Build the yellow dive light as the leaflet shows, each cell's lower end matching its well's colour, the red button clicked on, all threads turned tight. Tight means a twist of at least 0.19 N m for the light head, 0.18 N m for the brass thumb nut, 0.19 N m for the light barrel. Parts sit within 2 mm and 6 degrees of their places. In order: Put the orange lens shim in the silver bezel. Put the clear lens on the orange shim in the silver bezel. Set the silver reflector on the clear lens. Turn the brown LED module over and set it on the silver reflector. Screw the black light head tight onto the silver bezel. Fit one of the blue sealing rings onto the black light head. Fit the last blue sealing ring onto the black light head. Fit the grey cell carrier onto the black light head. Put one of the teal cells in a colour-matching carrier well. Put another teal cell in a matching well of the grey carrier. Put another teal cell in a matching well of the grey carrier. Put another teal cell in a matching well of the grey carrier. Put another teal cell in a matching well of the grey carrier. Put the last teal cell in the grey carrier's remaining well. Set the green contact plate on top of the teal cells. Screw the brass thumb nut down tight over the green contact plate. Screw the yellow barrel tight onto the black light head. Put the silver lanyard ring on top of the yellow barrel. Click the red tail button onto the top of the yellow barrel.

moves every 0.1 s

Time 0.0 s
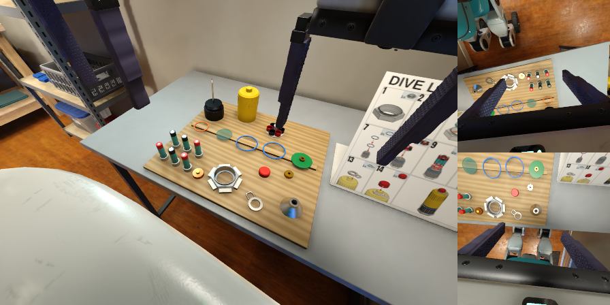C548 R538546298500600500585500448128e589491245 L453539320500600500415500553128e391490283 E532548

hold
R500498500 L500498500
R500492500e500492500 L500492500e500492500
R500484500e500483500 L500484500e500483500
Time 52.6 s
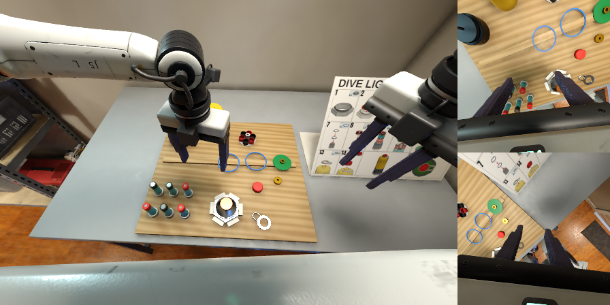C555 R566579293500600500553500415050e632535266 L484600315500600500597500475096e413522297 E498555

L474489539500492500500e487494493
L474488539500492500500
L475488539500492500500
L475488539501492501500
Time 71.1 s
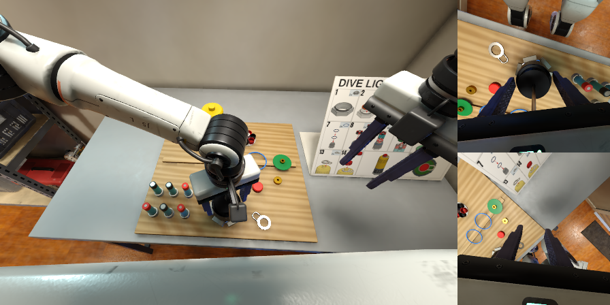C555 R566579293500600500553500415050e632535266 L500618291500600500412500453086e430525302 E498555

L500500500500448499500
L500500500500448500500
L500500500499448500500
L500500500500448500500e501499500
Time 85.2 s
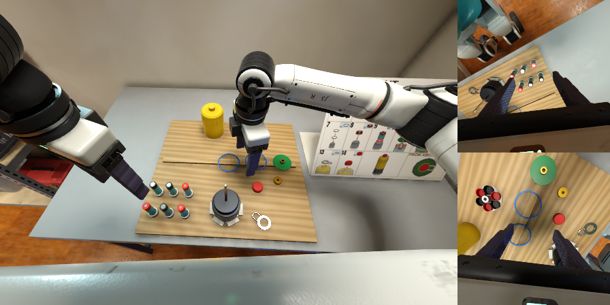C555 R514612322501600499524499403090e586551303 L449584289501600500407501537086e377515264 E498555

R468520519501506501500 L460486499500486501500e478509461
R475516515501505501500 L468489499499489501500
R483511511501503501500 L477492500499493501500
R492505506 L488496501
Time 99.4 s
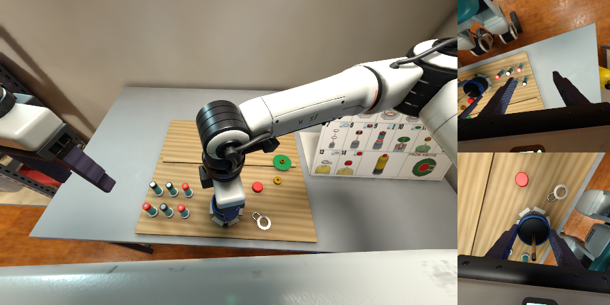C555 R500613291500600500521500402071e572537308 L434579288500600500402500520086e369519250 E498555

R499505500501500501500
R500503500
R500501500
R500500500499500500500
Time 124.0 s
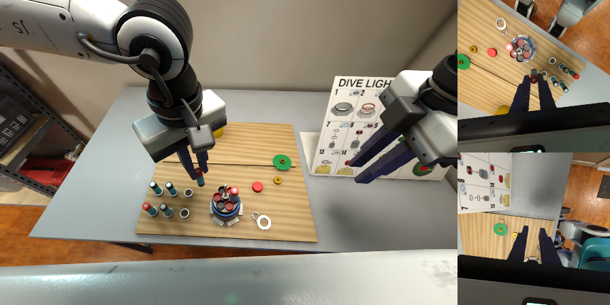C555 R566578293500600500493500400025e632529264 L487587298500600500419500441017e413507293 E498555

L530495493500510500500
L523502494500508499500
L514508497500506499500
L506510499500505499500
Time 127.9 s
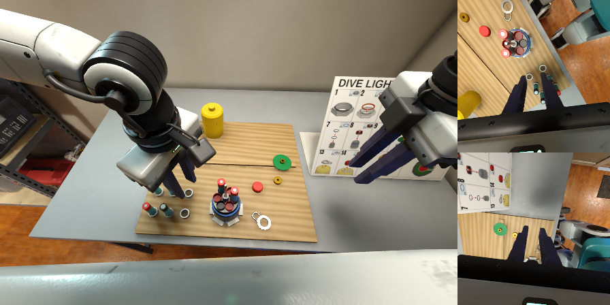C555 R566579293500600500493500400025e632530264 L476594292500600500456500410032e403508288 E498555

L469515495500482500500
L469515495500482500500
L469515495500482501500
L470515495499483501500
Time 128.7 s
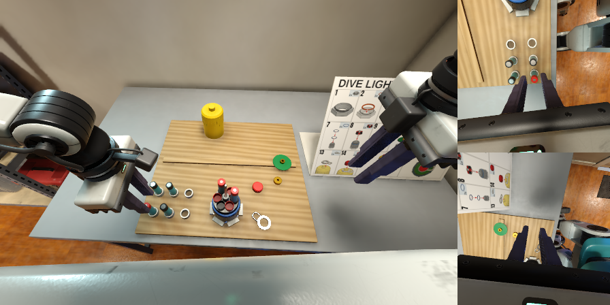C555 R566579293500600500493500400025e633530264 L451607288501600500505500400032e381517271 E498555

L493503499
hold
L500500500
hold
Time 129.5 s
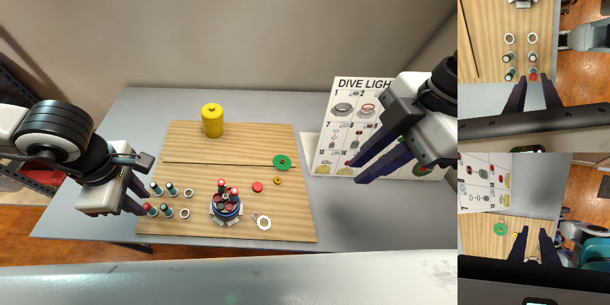C555 R566579293500600500493500400025e632530264 L449611288500600500508500400032e380519270 E498555

L499513501
L500510501
L500506500
L500503500
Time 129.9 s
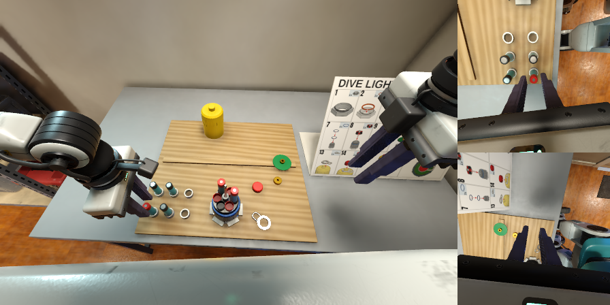C555 R566579293500600500493500400025e632530264 L448615288500600500508500400032e380521271 E498555

hold
hold
L500500500501500500480
hold
L500500500500500500500
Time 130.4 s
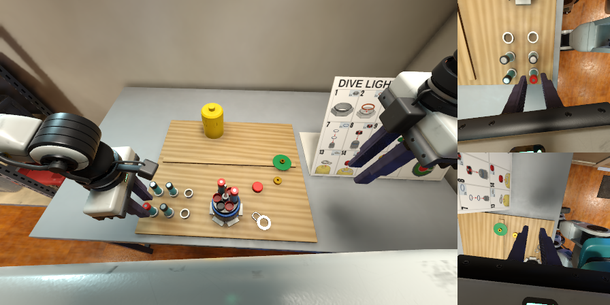C555 R566579293500600500493500400025e632530264 L448615288500600500509500400032e380521271 E498555

hold
hold
hold
hold
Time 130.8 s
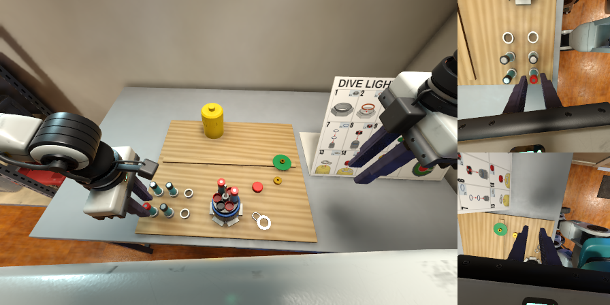C555 R566579293500600500493500400025e632530264 L448615288500600500509500400019e380521271 E498555

hold
hold
hold
L500492500500498500494
L500483500500495500500
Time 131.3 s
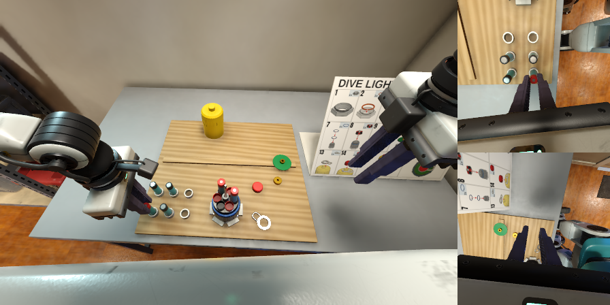C555 R566579293500600500493500400025e632530264 L448613288500600500510500400017e380521271 E498555

L500473500500492500500
L501466500500490500500e499484491
L504463499500488500500e502480493
L509464499499487500500
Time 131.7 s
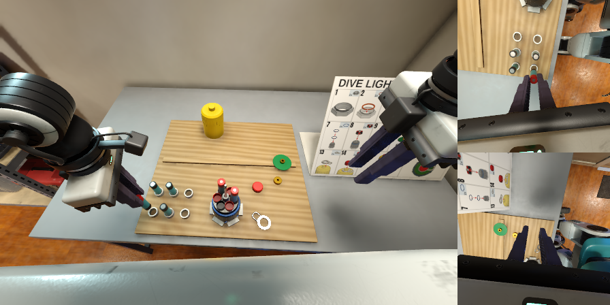C555 R566579293500600500493500400025e632530264 L449599288500600501525501403017e379514267 E498555

L518470500499486500500
L527478500500486500500
L536487499500487500500
L543493499500487500500e541478530
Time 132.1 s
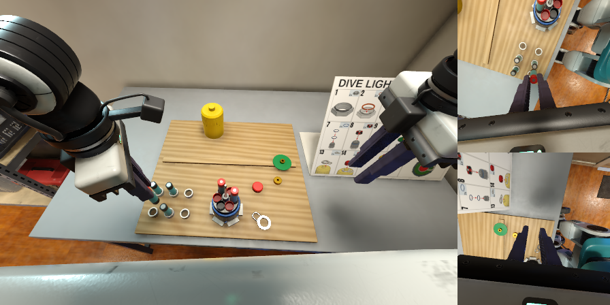C555 R566579293500600500493500400025e632530264 L461589288500600500545500410017e389505274 E498555

L547496499500486500500e546479529
L547496498500486499500e546484525
L547497498500486499500e546487521
L545498498500486499500e545489517
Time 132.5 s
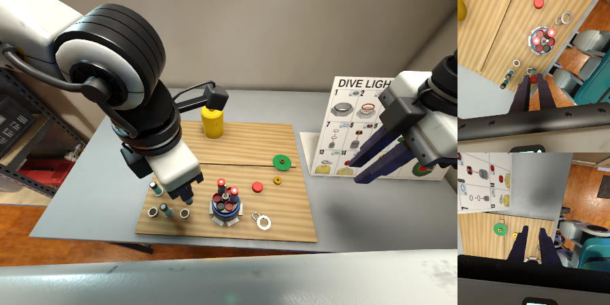C555 R566579293500600500493500400025e632530264 L481587287499600500563501422017e411497286 E498555

L539501499500488499500e539493512
L531504499500490499500
L521506500500492499500
L512506500500494499500
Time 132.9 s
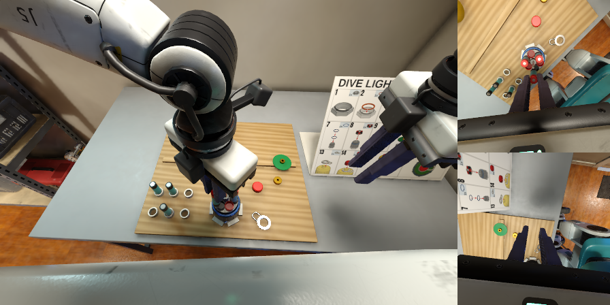C555 R566579293500600500493500400025e632530264 L496588286499600500575500433017e426495291 E498555

L505504500
hold
hold
hold
L500502500
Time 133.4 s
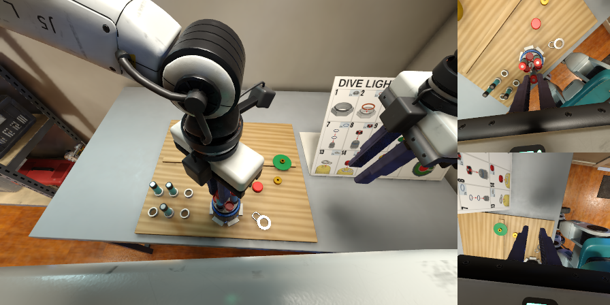C555 R566579293500600500493500400025e632530264 L497589286500600500576500435017e427495291 E498555

L500503500501499500500
L500505500
L500506500
L499508500
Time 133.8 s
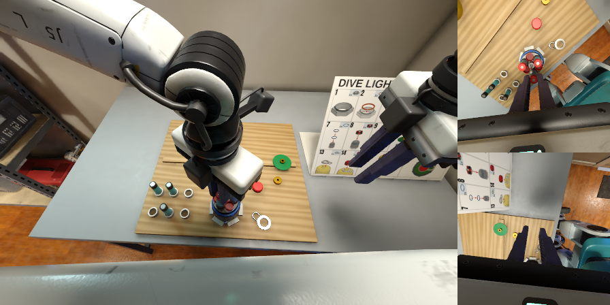C555 R566579293500600500493500400025e632530264 L497592287500600500577500436017e428496292 E498555

L499508500
L500507500
L500505500
hold
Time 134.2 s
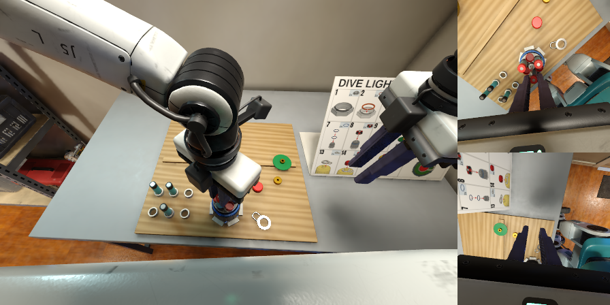C555 R566579293500600500493500400025e632530264 L497595287500600500577500436017e428497293 E498555

L500501500
hold
hold
L500501500500500500510
L500501500500500500508
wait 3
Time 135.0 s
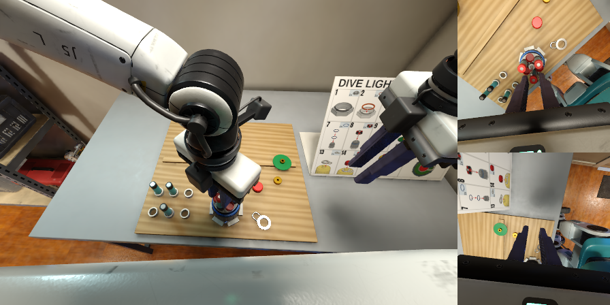C555 R566579293500600500493500400025e632530264 L497595287500600500577500436027e428497293 E498555

hold
hold
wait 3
L500492500500503500500
L498484500500505500507
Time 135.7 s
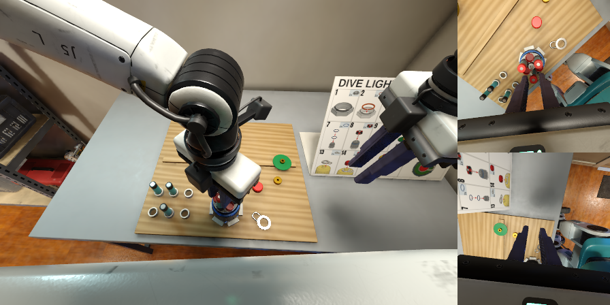C555 R566579293500600500493500400025e632530264 L497594286500600500576500435025e428497292 E498555

L493483500500507500500
L485486500500509500500
L476494501500511500500
L467504501499512500500
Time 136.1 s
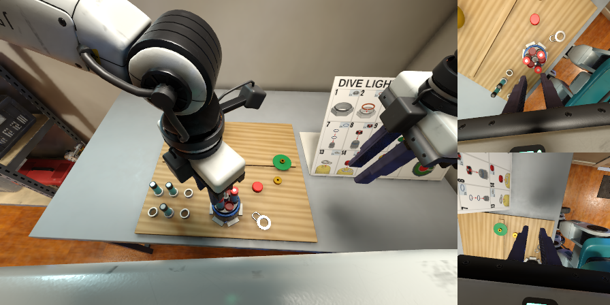C555 R566579293500600500493500400025e632530264 L490588287500600501566500425032e419496290 E498555

L461513501499512500500
L457518501500512500500e459513486
L457521500500513501500
L460522500500513501500
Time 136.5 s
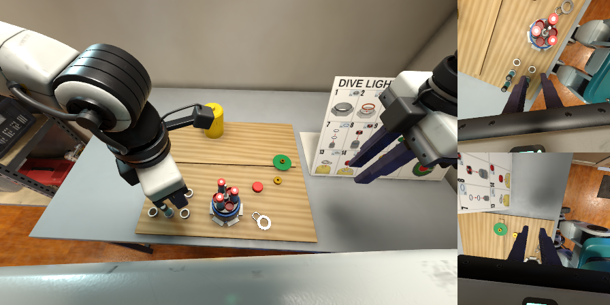C555 R566579293500600500493500400025e633530264 L472595287501600500550500413032e401503284 E498555

L467523501500511501500
L475524501500509500500
L485521500500508500500
L493516500500506501500
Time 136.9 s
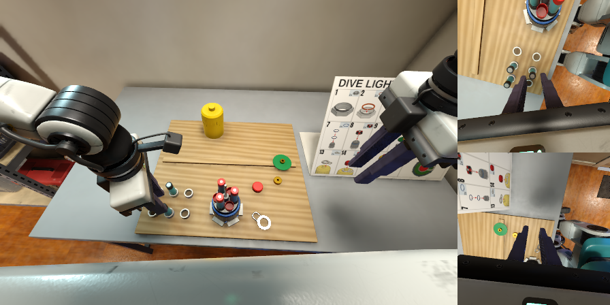C555 R566579293500600500493500400025e633530264 L461605287501600500536499407032e390511279 E498555

L498509500
hold
L500500500
hold
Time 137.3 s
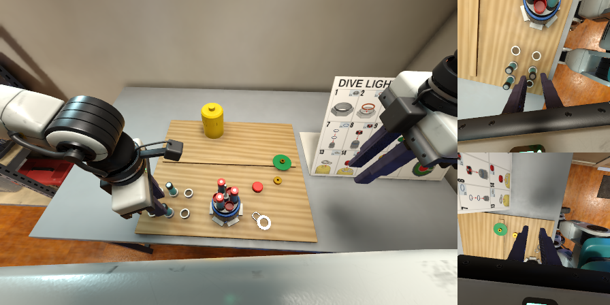C555 R566579293500600500493500400025e632530264 L460608287500600500534500406032e391512280 E498555

L500501501
L500505501
L499509500
L499512501
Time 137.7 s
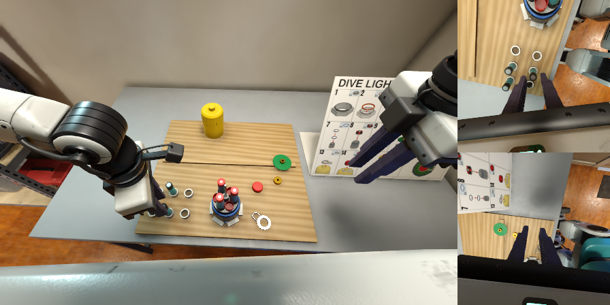C555 R566579293500600500493500400025e632530264 L460611287500600500534500406032e391513281 E498555

L499512501501500500500e502503503
L500510500
L500506500
L500503501
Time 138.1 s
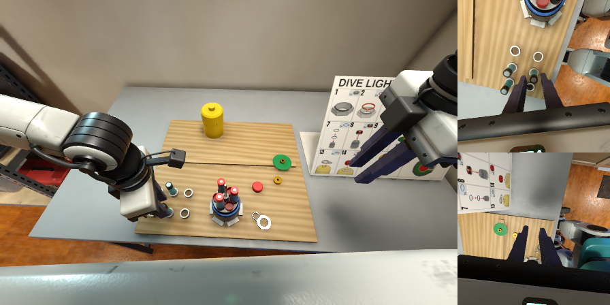C555 R566578293500600500493500400025e632529264 L460614288500600500534501406032e392515282 E498555

hold
hold
L500500499500500500480
hold
L500500500
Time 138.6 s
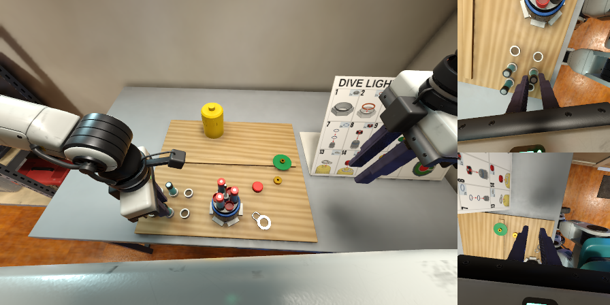C555 R566578293500600500493500400025e632530264 L460614288500600500534500406017e392515282 E498555

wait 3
L500500500500500500494
hold
hold
L500491500500502500500
L501481500500504500500
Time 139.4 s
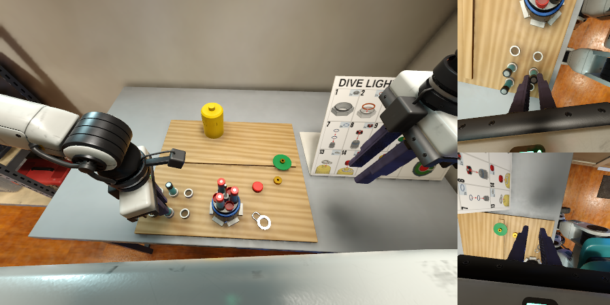C555 R566578293500600500493500400025e632529264 L460613287500600500533500406017e392514282 E498555

L504471501500506500500
L509465501500508500500
L518463502500509500500e512478501
L526463503500510500500e521475506
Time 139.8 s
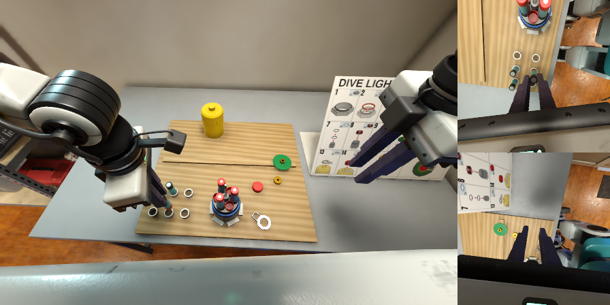C555 R566579293500600500493500400025e633530264 L464598288500600501522501402017e393507280 E498555

L533466504499510500500
L539469504499510500500
L541469504500510500500
L540471504500510499500
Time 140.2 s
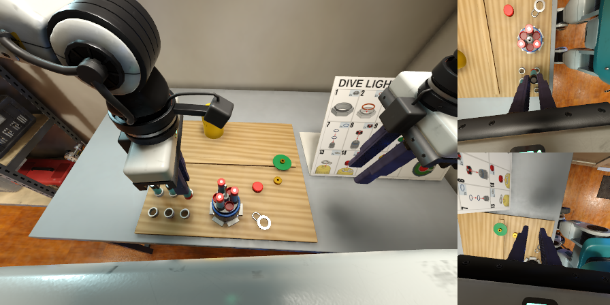C555 R566579293500600500493500400025e632530264 L480584290499600500507500400017e408498286 E498555

L535477504500510499500
L528485503500509500500
L520493502500506500500
L512499501500504499500
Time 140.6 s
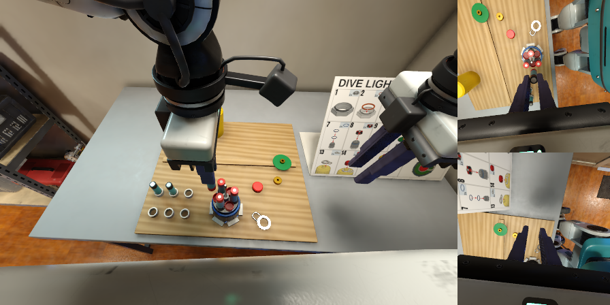C555 R566579293500600500493500400025e632530264 L493576291499600500494500400017e420495289 E498555

L505501501e504498500
L501501501501501499500
hold
L500500500500500500500
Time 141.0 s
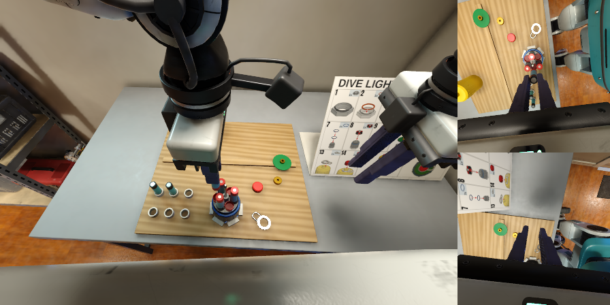C555 R566579293500600500493500400025e632530264 L495577291501600501491501400017e420495289 E498555

hold
L500502500
L500504500
L500508500
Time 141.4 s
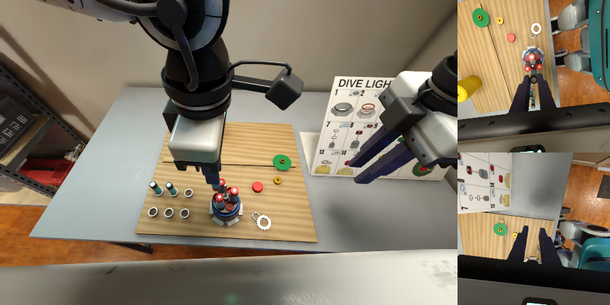C555 R566579293500600500493500400025e632530264 L495578291500600500491500400017e421495290 E498555

L500513500
L500520500
L500525500
L500524500
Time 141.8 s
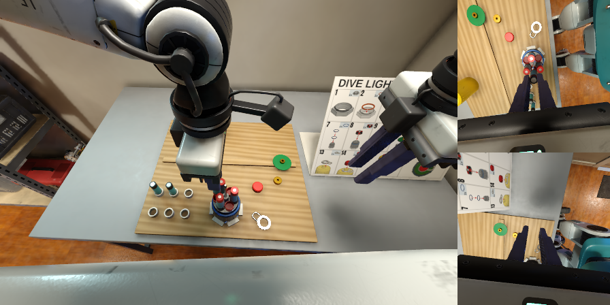C555 R566579293500600500493500400025e632530264 L495586291500600500491500400017e422499292 E498555

L500520499
L500514500
L500508500
L500503500500500500500
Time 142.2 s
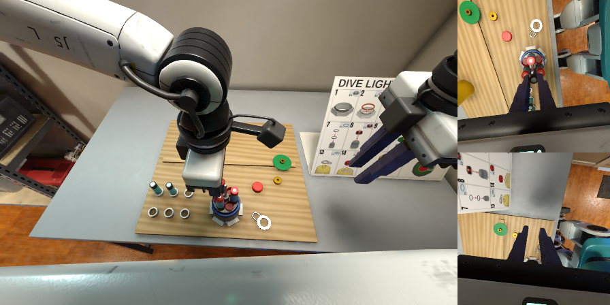C555 R566579293500600500493500400025e632530264 L495593291500600500491500400017e423502294 E498555

hold
hold
L500500500500500500510
L500500500500500500508
hold
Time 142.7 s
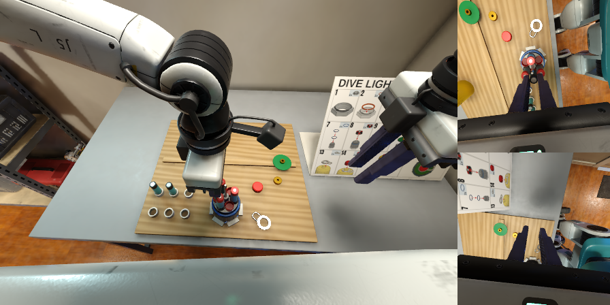C555 R566579293500600500493500400025e632530264 L495593291500600500491500400027e423502294 E498555

hold
hold
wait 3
L499495501500498500500
L496490501500497500507
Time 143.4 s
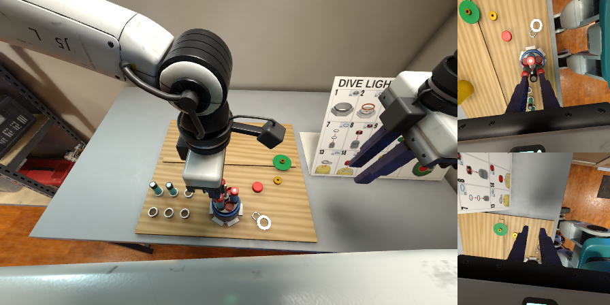C555 R566579293500600500493500400025e632530264 L494592291500600500492500400025e423502294 E498555

L490490503500495500500
L483494505500493500500
L475501508500492501500e477499491
L468507511500491501500e472502489
